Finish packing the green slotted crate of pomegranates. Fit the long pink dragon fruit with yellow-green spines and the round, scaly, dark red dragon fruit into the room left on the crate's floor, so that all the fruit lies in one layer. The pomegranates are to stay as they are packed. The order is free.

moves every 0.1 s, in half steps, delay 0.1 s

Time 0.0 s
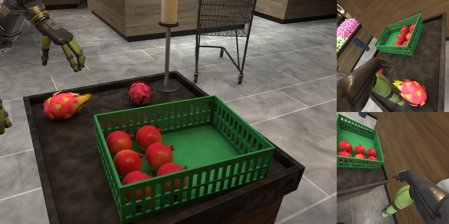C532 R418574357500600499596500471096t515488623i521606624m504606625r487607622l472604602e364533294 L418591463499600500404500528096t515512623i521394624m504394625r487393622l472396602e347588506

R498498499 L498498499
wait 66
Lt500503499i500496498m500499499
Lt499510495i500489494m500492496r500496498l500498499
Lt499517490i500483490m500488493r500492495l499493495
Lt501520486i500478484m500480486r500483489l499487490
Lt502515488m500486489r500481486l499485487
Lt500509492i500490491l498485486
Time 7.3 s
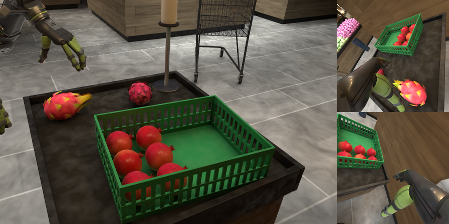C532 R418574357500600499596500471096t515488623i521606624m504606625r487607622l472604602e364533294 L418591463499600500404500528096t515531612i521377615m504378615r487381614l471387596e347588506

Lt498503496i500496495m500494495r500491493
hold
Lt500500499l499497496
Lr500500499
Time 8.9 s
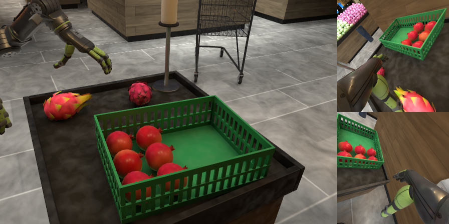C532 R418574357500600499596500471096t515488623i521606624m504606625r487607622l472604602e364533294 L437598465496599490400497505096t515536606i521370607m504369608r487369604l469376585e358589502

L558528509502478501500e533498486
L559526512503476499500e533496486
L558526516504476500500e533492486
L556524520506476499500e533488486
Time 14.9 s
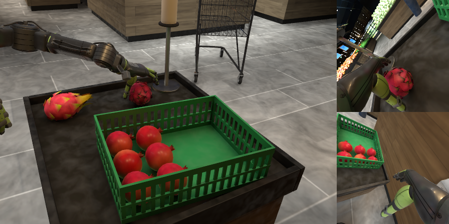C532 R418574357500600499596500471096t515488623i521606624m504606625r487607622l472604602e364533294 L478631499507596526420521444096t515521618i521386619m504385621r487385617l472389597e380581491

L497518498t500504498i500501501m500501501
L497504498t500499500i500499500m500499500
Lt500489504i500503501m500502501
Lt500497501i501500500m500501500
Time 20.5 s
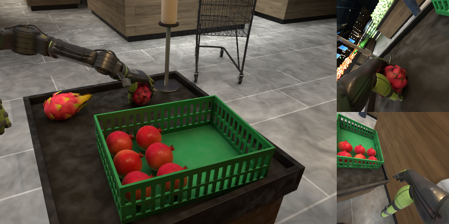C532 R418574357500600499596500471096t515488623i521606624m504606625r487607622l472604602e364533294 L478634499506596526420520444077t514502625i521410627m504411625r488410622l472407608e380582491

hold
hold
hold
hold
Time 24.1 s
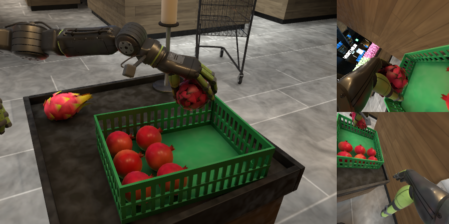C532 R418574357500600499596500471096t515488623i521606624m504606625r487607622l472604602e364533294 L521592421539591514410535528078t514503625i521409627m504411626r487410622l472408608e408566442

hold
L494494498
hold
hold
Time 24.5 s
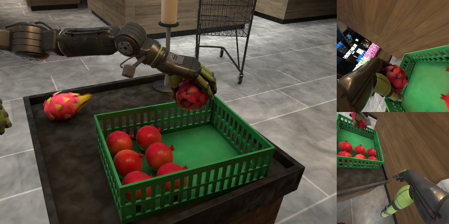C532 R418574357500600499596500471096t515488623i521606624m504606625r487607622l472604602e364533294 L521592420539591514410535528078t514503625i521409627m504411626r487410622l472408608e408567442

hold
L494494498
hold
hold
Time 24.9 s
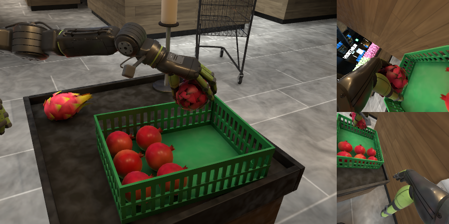C532 R418574357500600499596500471096t515488623i521606624m504606625r487607622l472604602e364533294 L521592420540591514410535528078t514503625i521409627m504411626r487410622l472408608e408567443

R497500498 L496496500
R497510498e502514501 L496506500e501508498
R498526499e502530501 L494522498e501524498
R498542499e502542501 L496538500e501540498
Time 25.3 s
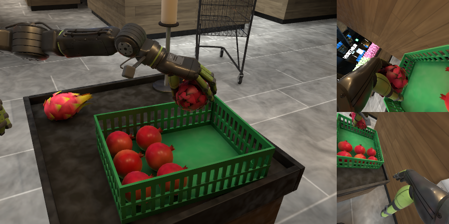C532 R418576357500600499596500471096t515488623i521606624m504606625r487607622l472604602e364536294 L521594420540591514410535528078t514503625i521409627m504411626r487410622l472408608e408569443

R498550499e503550499 L497546498t497466501r501507500l502502501e500546496
R496550500e503550499 L497546498e500548496
R496542500e500546500 L495538497e499544497
R497540498e500546500 L494538498l502500500e501544498
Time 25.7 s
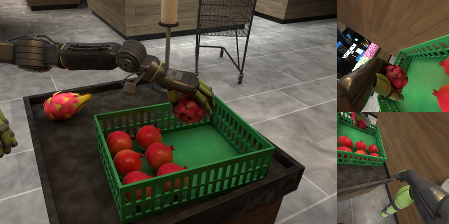C532 R418587357500600499596500471096t515488623i521606624m504606625r487607622l472604602e364546294 L521605420540591514410535528078t514503625i521409627m504411626r487410622l472408608e408580443

R497540498e502546501 L496536500e499544497
R497536498e502544501 L496532500e500540496
R498524499e501534503 L497520498e500530496
hold
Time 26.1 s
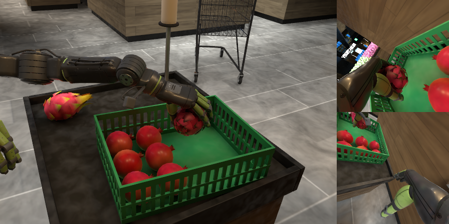C532 R418596357500600499596500471096t515488623i521606624m504606625r487607622l472604602e364555294 L521614420539591514410535528078t514503625i521409627m504411626r487409622l472407608e408588443

hold
hold
hold
hold
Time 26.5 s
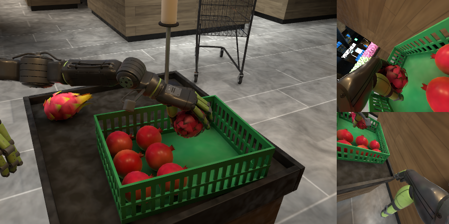C532 R418596357500600499596500471096t515488623i521606624m504606625r487607622l472604602e364555294 L521614420540591514411535528078t514503625i521409627m504411627r487409622l472407608e408589443

hold
hold
hold
L496494500
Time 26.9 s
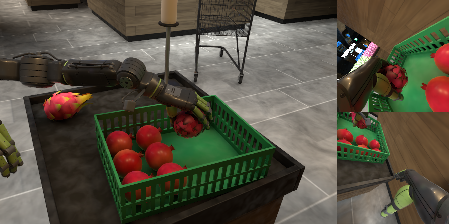C532 R418596357500600499596500471096t515488623i521606624m504606625r487607622l472604602e364555294 L521614420540591514411535528078t514503625i521409627m504411627r487409622l472407608e408589443

hold
hold
hold
L500526500
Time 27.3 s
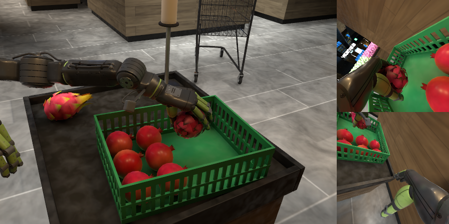C532 R418596357500600499596500471096t515488623i521606624m504606625r487607622l472604602e364555294 L521614420539591514410535528078t514503625i521409627m504411626r487409622l472407608e408589443

L502558501
L502574501
L500562500t498467501i499508501m501517498l501501501
L497548501
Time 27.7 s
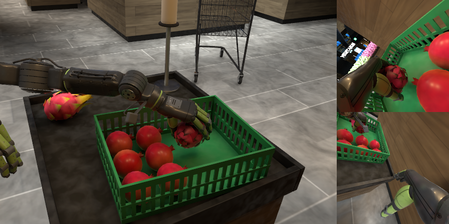C532 R418596357500600499596500471096t515488623i521606624m504606625r487607622l472604602e364555294 L522627421539591514410534528078t514503625i521409627m504411627r487409622l472407608e408594440

L496532500
L495512497
L494506498
R498500499
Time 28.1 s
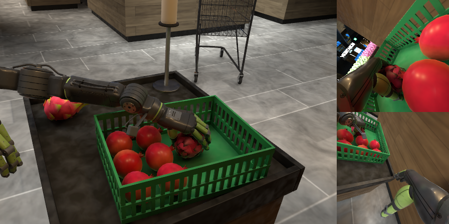C532 R418596357500600499596500471096t515488623i521606624m504606625r487607622l472604602e364555294 L522633421540591514411535528078t514502625i520408627m504410627r487409622l472408608e407596439

hold
Lt499475502i500507501m500514499r500506500l501502501
Lt500492501i500502500m500505500r500502500l500501500
Lt500501500i500499500m500499500r500499500l500499500
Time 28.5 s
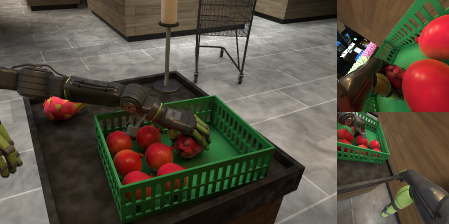C532 R418596357500600499596500471096t515488623i521606624m504606625r487607622l472604602e364556294 L522633421540591514411535528079t514503625i520407627m504410627r487409622l471407608e407596439

Lt500502500i500497500m500497500r500497500l501497499
Lt500503500i500495500m500495500r500495500
L496506500t501511495i500486495m500481498r501482498l499484491
Lt502512494i500485493m500481496r500483497l499483490
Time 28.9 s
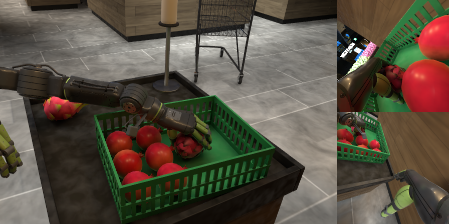C532 R418596357500600499596500471096t515488623i521606624m504606625r487607622l472604602e364556294 L522633420540591514411535528094t514510623i520398626m504403627r487401622l472403606e407596438

Lt502513493i501484492m500487497r500488497l501488492
R498498499 Lt501512494i501485491l501496497
L496504502500500500500t501509495i501492495l500499499
L498502503t502505497i500504501
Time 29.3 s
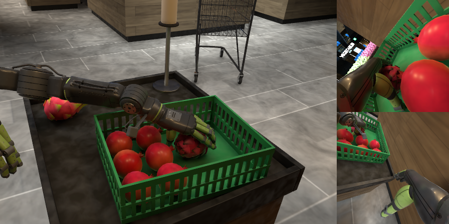C532 R418596357500600499596500471096t515488623i521606624m504606625r487607622l472604602e364556294 L522633421540591514411535528096t513523616i521382618m504389624r487389619l473393601e407596438

L499492509499500497500i500508504
L501482517499500494500t503500500
L504480524500500493500t501495504
L503482525500500493500t501492506
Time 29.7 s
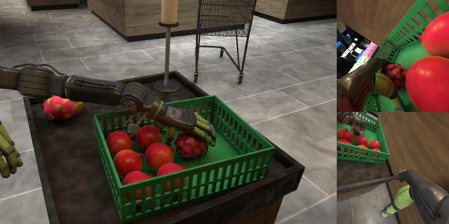C532 R418596357500600499596500471096t515488623i521606624m504606625r487607622l472604602e364556294 L523631424542590514412537528096t516524616i521390622m504389624r487389619l472393601e407596441

L503482525500500493500t503493505
L504486524499500494500t498495502
L500490514t498497501
hold
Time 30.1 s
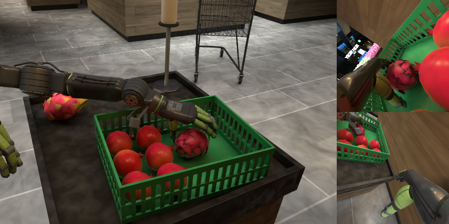C532 R418596357500600499596500471096t515488623i521606624m504606625r487607622l472604602e364556294 L524629429545588513413541528096t515516621i521390622m504389624r487389619l472393601e407596444

L496496500501500498500
L497496498
hold
L499496497
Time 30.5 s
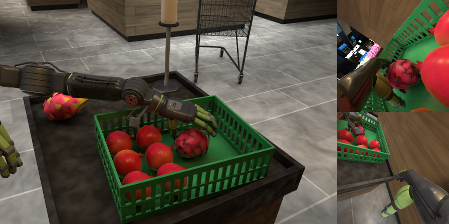C532 R418596357500600499596500471096t515488623i521606624m504606625r487607622l472604602e364556294 L524629429546588514413541528096t515516621i521390622m504389624r487389619l472393601e407596444

L504492500500498496500
L511486502501496491500
L515484495501496487500
L513484487501496484500
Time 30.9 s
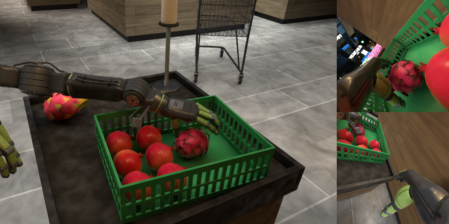C532 R418596357500600499596500471096t515488623i521606624m504606625r487607622l472604602e364556294 L527627429550585515415546526096t515516621i521390622m504389624r487389619l472393601e408595440

L507478485499498483500
L500474486498500484500
L497472486496502483500
L498474484496502483500
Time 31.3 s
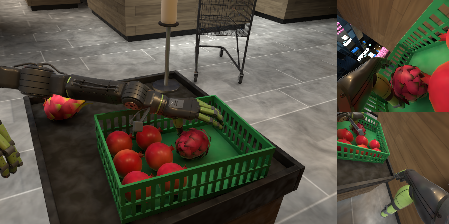C532 R418596357500600499596500471096t515488623i521606624m504606625r487607622l472604602e364556294 L529622427560579515421556525096t514517621i521390622m504389624r487389619l472393601e407597443

L501472484495502485500t502499500
L501474484495500485500
L504474483495500485500
L503474481495502485500
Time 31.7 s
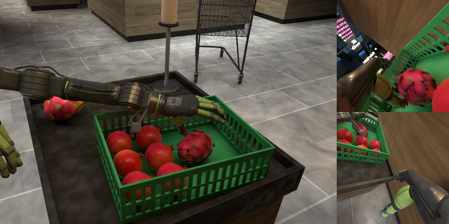C532 R418596357500600499596500471096t515488623i521606624m504606625r487607622l472604602e364556294 L530617423569572512428565524096t514516621i521390622m504389624r487389619l472393600e406599443

L505474482495502485500
L506474480495502485500t501500501
L507474478495502485500
L506476480495500485500t499500500
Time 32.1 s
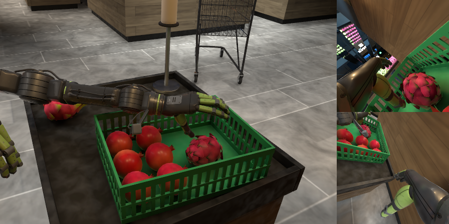C532 R418596357500600499596500471096t515488623i521606624m504606625r487607622l472604602e364556294 L533612419576564508436573523096t516516621i521390622m504389624r487389619l472393600e407600439

L504480483496500488500
L503484488497502491500
L504480491498500489500
L501484491498500492500t501499500
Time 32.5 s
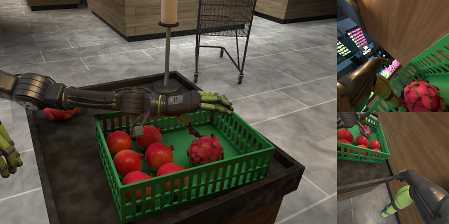C532 R418596357500600499596500471096t515488623i521606624m504606625r487607622l472604602e364556294 L535608416581558506442579521096t514516621i521390622m504389624r487389619l472393600e407599431

L496486495t501500500e498498503
L490478501e499504538
L487470506502500501500e501494553
L482486505504502512500e504478557
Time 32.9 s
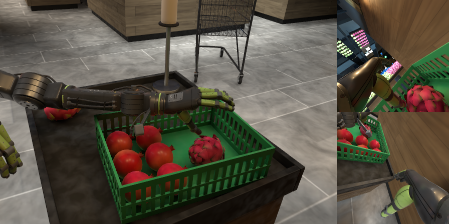C532 R418596357500600499596500471096t515488623i521606624m504606625r487607622l472604602e364555294 L534604416582557506443580521096t515516621i521390622m504389624r487389619l472393600e407599436

L482506505505500515500e503480543
hold
hold
L498496496500502500500
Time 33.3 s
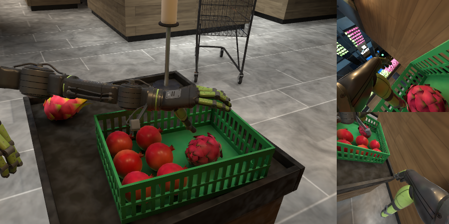C532 R418596357500600499596500471096t515488623i521606624m504606625r487607622l472604602e364556294 L532605417578562507438575522096t515516621i521390622m504389624r487389619l472392600e407596442

L497496498
hold
hold
hold
hold
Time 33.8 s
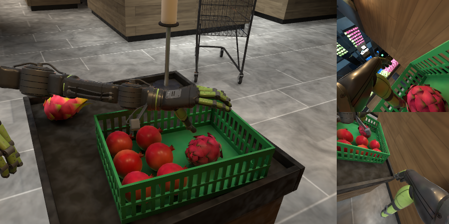C532 R418596357500600499596500471096t515488623i521606624m504606625r487607622l472604602e364556294 L532605417578562507438575523096t515516621i521390622m504389624r487389619l472392600e407596442

L499496502
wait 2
L497496498l500499499
hold
L493496503502500501500t500493503i500507503m500510501r500508502l500509505
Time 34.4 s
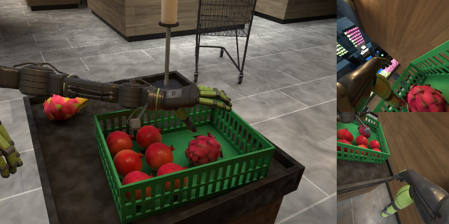C532 R418596357500600499596500471096t515488623i521606624m504606625r487607622l472604602e364556294 L532605417578562507438575523096t515516621i521390622m504389624r487389619l472393601e407596442

L479502515506504509500t500489504i500511504m500513502r500511502l500511506
L467508526511508516500r500510502l500510505
L462512530515510521500t500492501i500508501m500507500r500507501l500505502
L463512528517510525500t500495500i500505500m500505500r500506500
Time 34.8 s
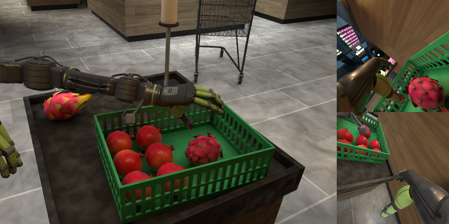C532 R418596357500600499596500471096t515488623i521606624m504606625r487607622l472604602e364556294 L527607421572569508432567531088t515505625i521402626m504402625r487401622l473408608e405592454

L464512527518510528500t500496500i500504500m500505500
L468512524516510527500t500495500i500505500m500504500r500505500l499497499
L471510522516510527500t500494501i500503500m500502500
L474510521517512525500t500499500i500501500m500501500r500502500
